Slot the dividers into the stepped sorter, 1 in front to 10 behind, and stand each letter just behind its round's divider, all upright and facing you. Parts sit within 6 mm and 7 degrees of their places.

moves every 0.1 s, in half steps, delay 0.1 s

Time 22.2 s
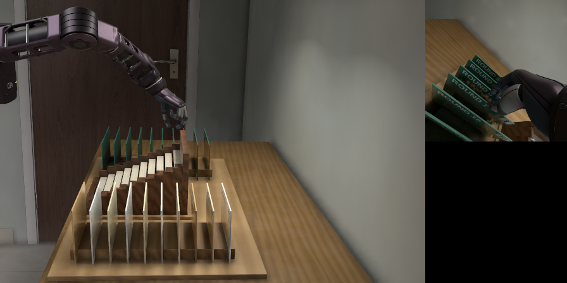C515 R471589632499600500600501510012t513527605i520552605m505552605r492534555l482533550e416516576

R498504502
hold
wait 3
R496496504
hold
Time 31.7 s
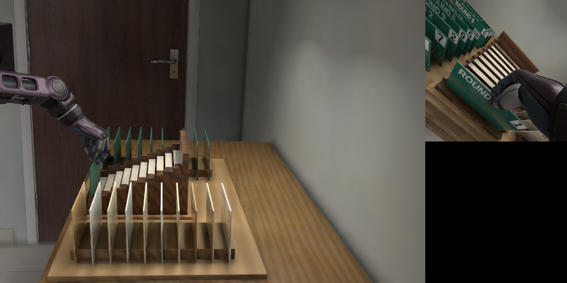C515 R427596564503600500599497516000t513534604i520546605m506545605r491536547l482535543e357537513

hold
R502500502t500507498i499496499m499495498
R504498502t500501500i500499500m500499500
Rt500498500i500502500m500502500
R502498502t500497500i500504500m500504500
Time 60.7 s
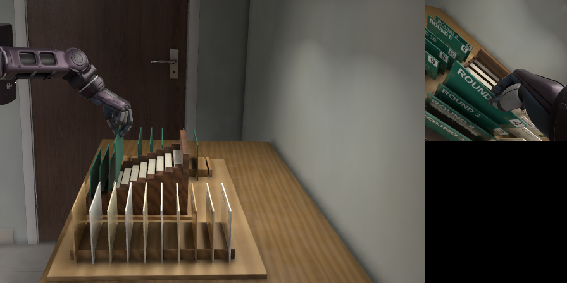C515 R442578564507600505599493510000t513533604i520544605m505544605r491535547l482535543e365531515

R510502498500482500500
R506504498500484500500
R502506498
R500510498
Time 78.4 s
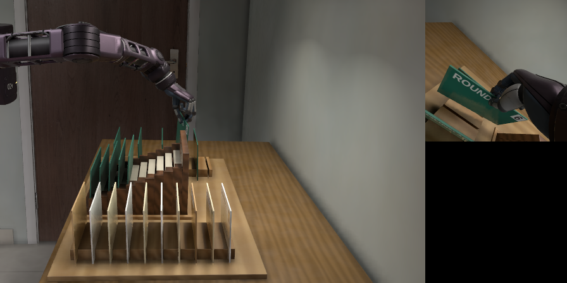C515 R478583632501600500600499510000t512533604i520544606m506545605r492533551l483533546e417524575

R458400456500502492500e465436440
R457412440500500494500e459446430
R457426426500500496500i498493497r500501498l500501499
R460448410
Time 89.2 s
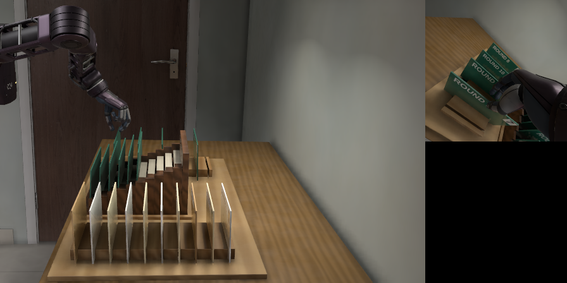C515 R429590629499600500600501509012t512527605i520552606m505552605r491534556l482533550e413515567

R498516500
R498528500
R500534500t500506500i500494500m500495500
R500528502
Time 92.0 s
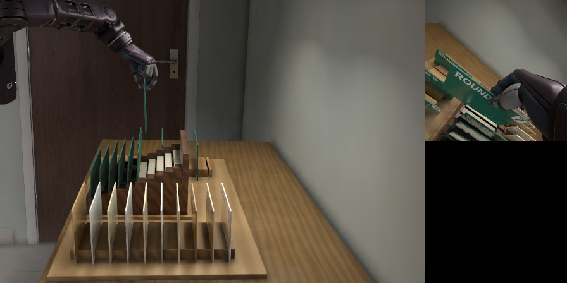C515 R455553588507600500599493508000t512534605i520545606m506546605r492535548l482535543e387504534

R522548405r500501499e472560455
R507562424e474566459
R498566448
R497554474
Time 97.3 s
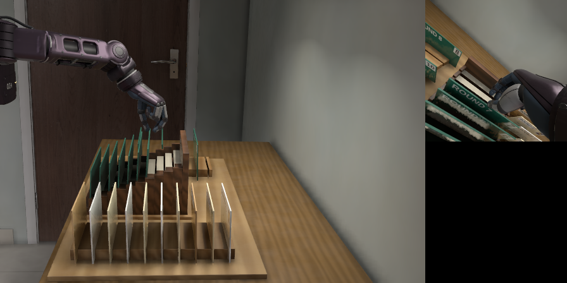C515 R462574569500600501600500506008t512529605i520550606m505549605r492534549l481535544e386520527

R539478600
R541494602500498500500r500500502l500500501
R541506602r500500502l500500501
R541514600r500500502l501499502
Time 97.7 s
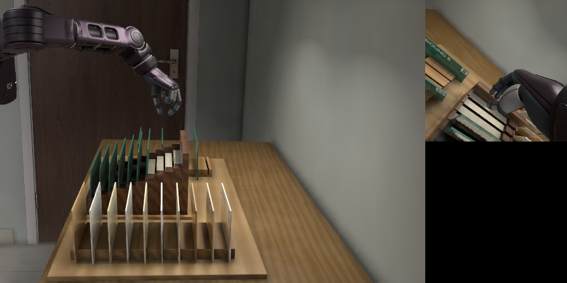C515 R470567589499600500600501509012t512527605i520552606m505552605r492534553l481534548e398515540

R538520598l501499502
R538524598l500500501
R536530598l500500501
R536536598
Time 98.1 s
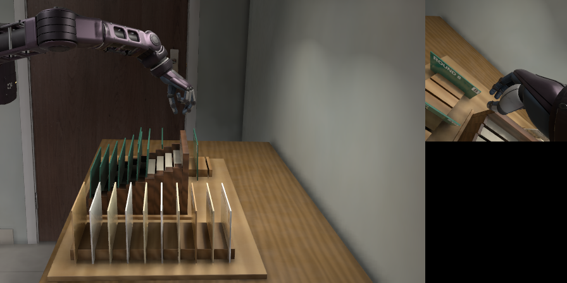C515 R477571607499600500600501509012t512527605i520552606m505552605r492534555l482533550e410516558

R534544593e534528595
R532552585
R523558565
R514558543
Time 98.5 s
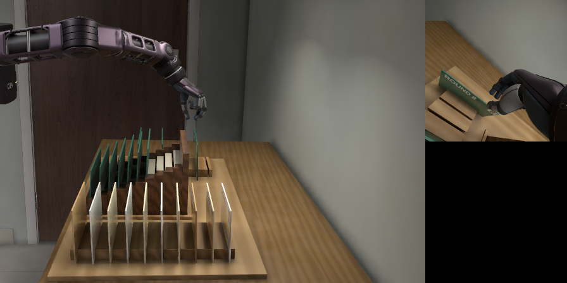C515 R486580628499600500600501509012t512527605i520552606m505552605r492534555l482533550e417522577

R507546520
R502530506
R498514502
hold
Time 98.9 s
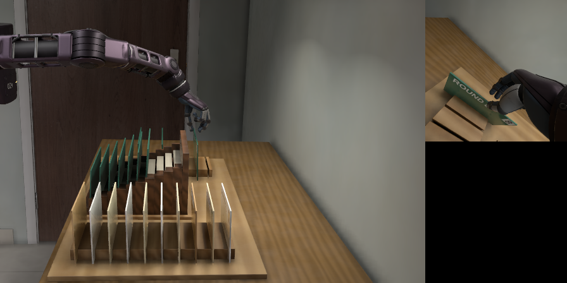C515 R488590634499600500600501509012t512527605i520552606m505552605r492534555l482533550e419529584

hold
hold
R498506500
R498516500
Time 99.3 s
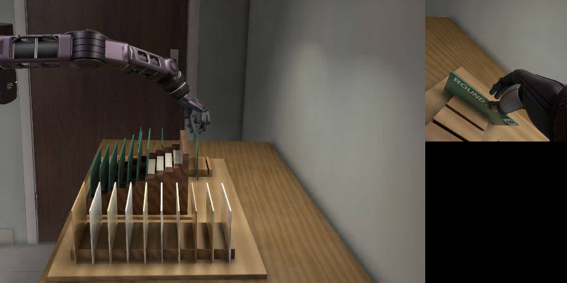C515 R488591634500600500600500509012t512527605i520552606m505552605r492534555l482533550e419529584

R498528500
R498534502t500506499i500493499m500495500
R498526502
R498514502t500506500m500495500
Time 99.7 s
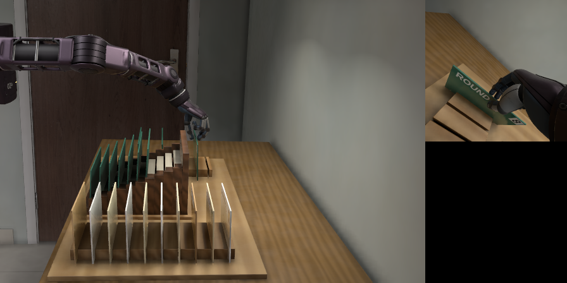C515 R488597634499600500600501509007t512530604i520549605m505550605r492534555l482533550e419532585

R498504500t500504500i499495500m500495500
Rt500498500i499501500m500495500
Rt500502500i499500500m500499500
Rt501508498i499498499m500499499r500500499l500500499
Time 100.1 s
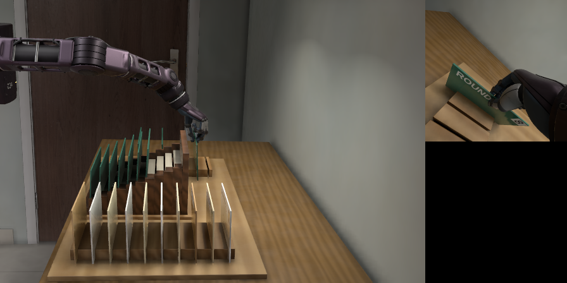C515 R488598634500600500600500509001t512532605i520545606m505545606r492534555l482533550e419533585

R498500502t501514495i499495498m500498497r500500498l500500498
R498498502t501514495i499494498m499495497l501500498
R498488502t501512495r500500497l501500498
R498474502i499493497m499493497l501501498
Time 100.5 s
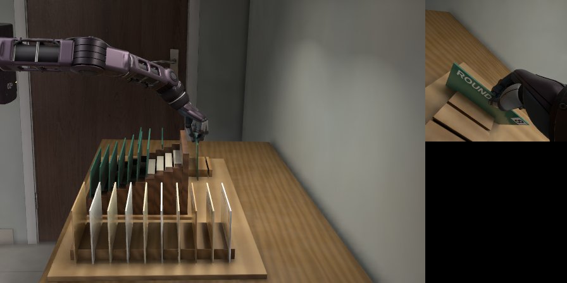C515 R488598634499600500600501509000t512534604i520546605m505546605r492534554l482533549e419534585

R498448498r500500498
R498426492r500500498l500500498
R499410476
R502402458500500498500t502513495i499495498r500500498l500500498
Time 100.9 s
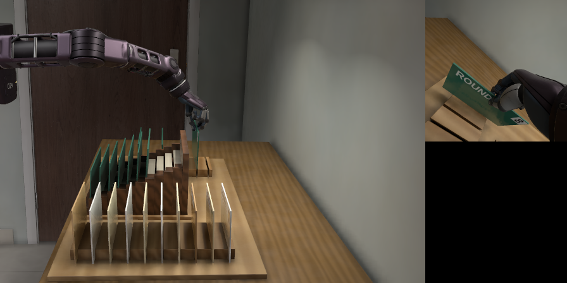C515 R488587633500600500600500509000t512534604i520545605m505545605r492534551l482534546e419528583

R501402440500500496500
R499406432500502494500r500501498l500500498
R495412426500502494500
R490420420500502494500
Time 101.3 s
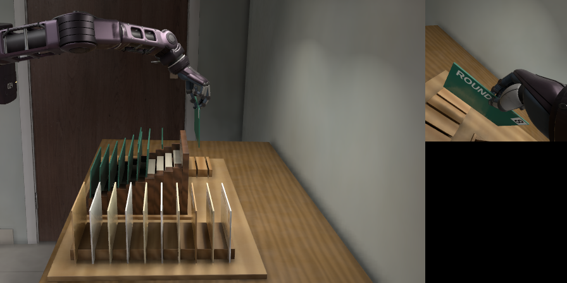C515 R489567620503600500600497508000t512534604i520545605m505545605r492534549l482534544e415518573

R482428413500502494500
R474442407500502496500i498494498r499501499l500501500e456470422
R464458402
R453476400
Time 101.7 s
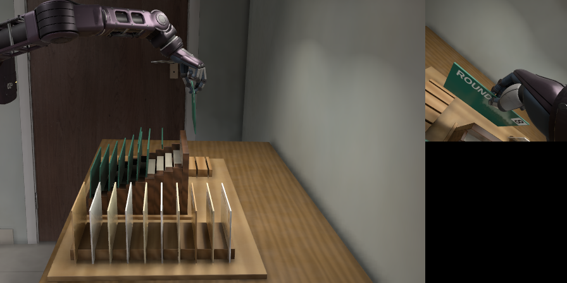C515 R486555604507600500600493507000t512534604i520545605m505545605r492535548l482534543e408511557

R446496402
R440510405
R436528409
R438540419
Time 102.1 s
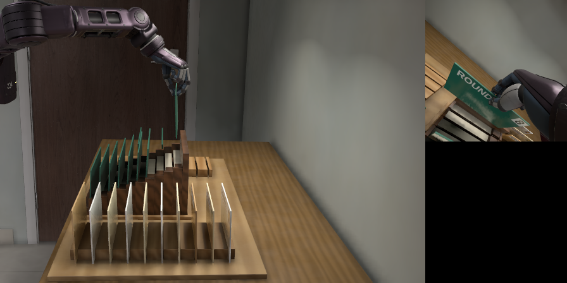C515 R474554581507600500600493507000t512534604i519545605m505545605r491535548l482534543e396512539

R449554436
R464558458
R481548481
R494532494
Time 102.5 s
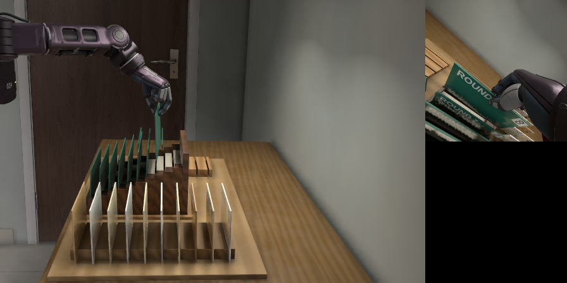C515 R465565568507600500600493507000t512534604i519545605m505545605r491535548l482534543e385520527

R498516502
Rt501512496m500495498r500501499l500501499
R498500502
hold
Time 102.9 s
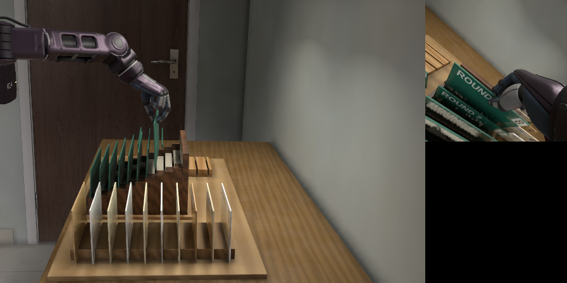C515 R465568568506600500600494507000t512534604i519545605m505545605r491535547l482535543e384522526

hold
R498498500504500500500
R496496496512500503500
R494496490516498505500
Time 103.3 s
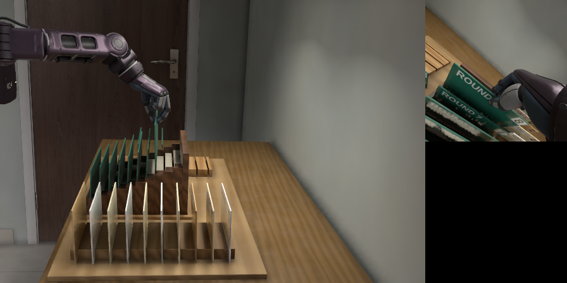C515 R464568568506600502600494507000t512534604i519545605m505545605r491536547l481535542e384522525

R494500492512498505500
R496506496508500502500
R500510500504500500500
R504506498502492500500
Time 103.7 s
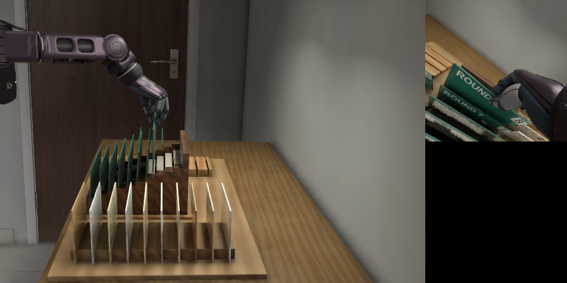C515 R464569566503599510600496507000t512534604i519545605m505545605r491536547l481535542e382523524

R508502498502482500500
R506502498502482500500e502498502
R502506498
R500508498
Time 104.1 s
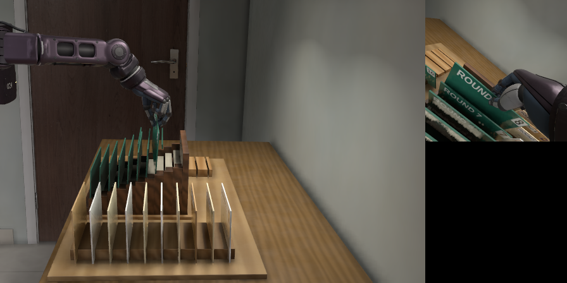C515 R465570566502599512599496516000t512534604i519545605m505545605r491536547l481535542e382524524

R498510498
R498510498
R498510498
R500510498498506500500
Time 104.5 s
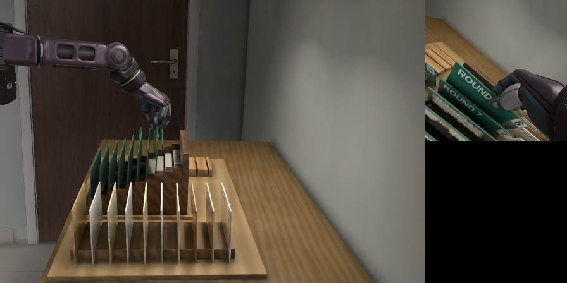C515 R465572565502599512598496517000t512534604i519545605m505545605r491536547l481535542e382525524

R500512500498512500500
R500512502498514500500
R498510506496508500500
R498510508496504498500
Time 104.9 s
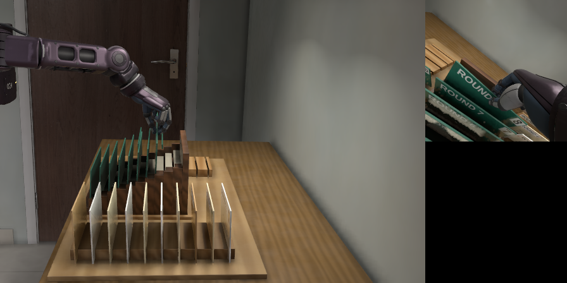C515 R465575564503599511599496511000t512534604i519545605m505545605r491536547l481535542e383525524

R498510508496500498500
R498508508496500500500
R498508508494500500500
R498508510494500500500
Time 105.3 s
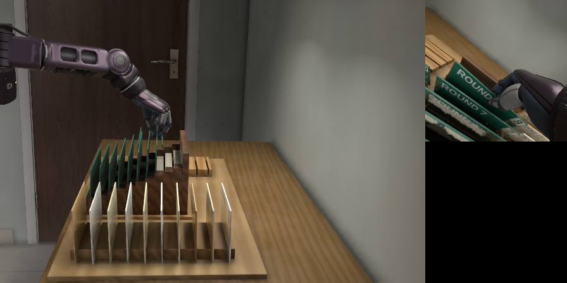C515 R465577566503600507599496509000t512534604i519545605m505545605r491536547l481535542e384525525

R498508510494500500500
R498508508494500502500
R498510508492500502500
R498510508492502502500
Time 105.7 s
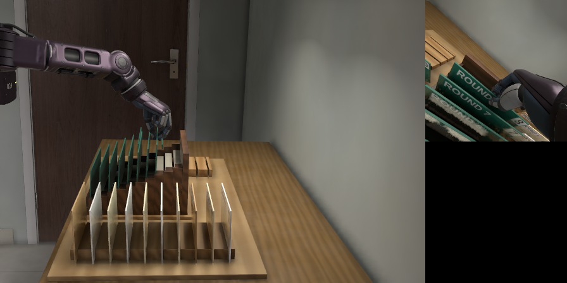C515 R465579567502600504600497509000t512534604i519545605m505545605r491536547l481535542e385525526

R498508508
R498504506498500500500t500511496i499493497m500494497
hold
hold
hold
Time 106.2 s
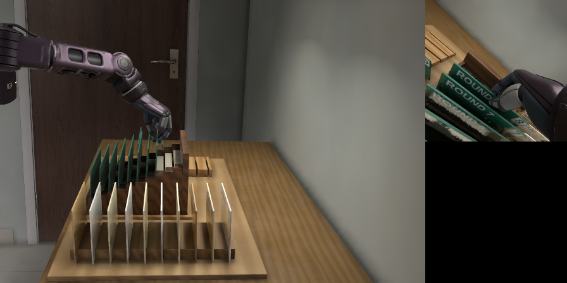C515 R465581568501600500600499509000t512534604i520545605m505545605r491536547l481535542e387525527

R500498502t500510496i499494498m499495497
R502498502t500504499i499498499m500498499
R504500502t500499500i500501500m500501500
Rt500497500i500503500m500503500
R502498502t500497500i500504500m500504500
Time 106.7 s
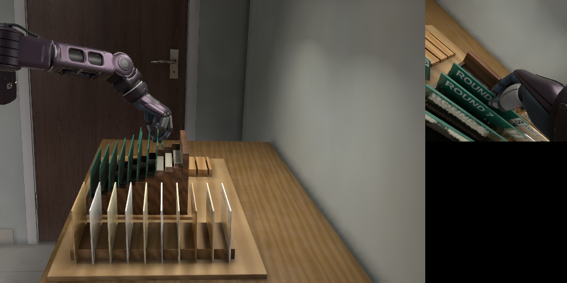C515 R466581568501600500600499509000t512533605i520545605m506545605r491536547l481535542e387525527

R502496502i500503500
R500480502
R498462504
R491440520t500500499
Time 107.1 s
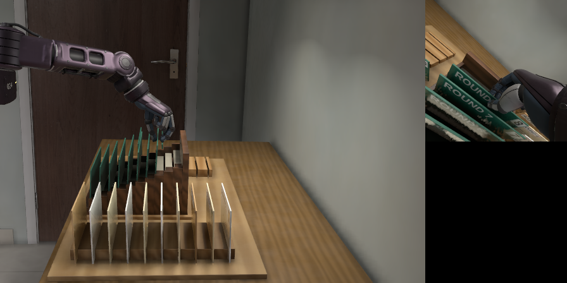C515 R466580568501600500600499509007t512529605i520549605m506549605r491536547l481535542e388524528

R484430545t500498499i500502500m500503500r500499501l500500501e502466510
R475442573i500503500e513464519
R468464598t500498500r500498505l501498504e523466529
R465490610r500499504l501498505
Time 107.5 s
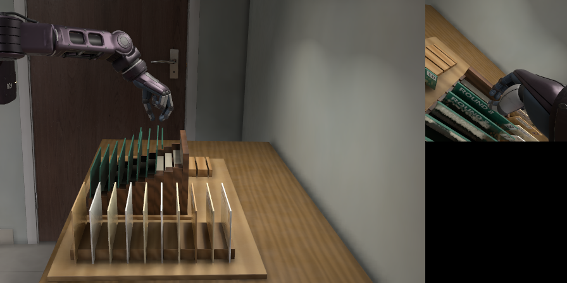C515 R464568573502600500600498509009t512529604i520550605m506551605r491536547l481535543e388518530

R463506610l500499503
R463518610r500500502
R465524608l500500501
R465534606r500500502e551492568
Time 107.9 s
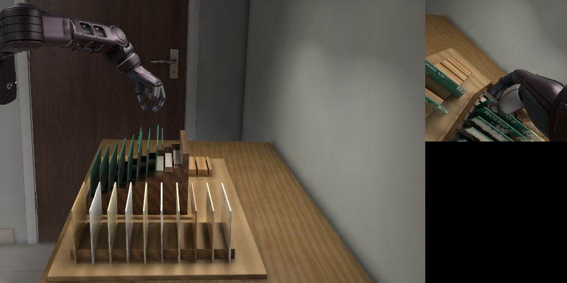C515 R457567595502600500600498509012t512527604i520552605m506552605r491534552l482534547e396514539

R465540606e551496574
R466550600500500502500r500500502l500500501e552510580
R468558592l500500501e548522578
R475564571500498502500e539530564
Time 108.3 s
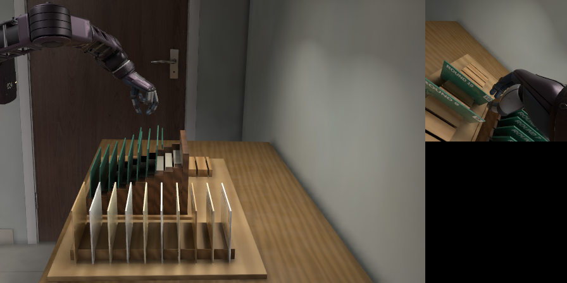C515 R449576619501600500600499509012t512527604i520552605m506552605r491534554l482533548e407514554

R480564551r500500501l501500501
R489552527
R494534508
R498516502
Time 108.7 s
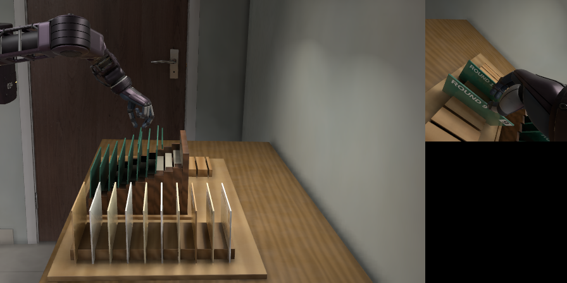C515 R446589630500600499600500509012t512527604i520552605m506552605r492534555l482533549e414520565

hold
hold
hold
R498506500
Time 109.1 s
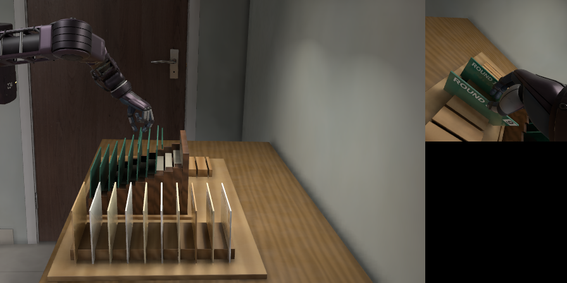C515 R446591630500600500600500509012t512527604i520552605m506552605r492534555l482533550e414522565

R498514500
R498526500
R498534502t501504500i500496500m500495500
R498530502
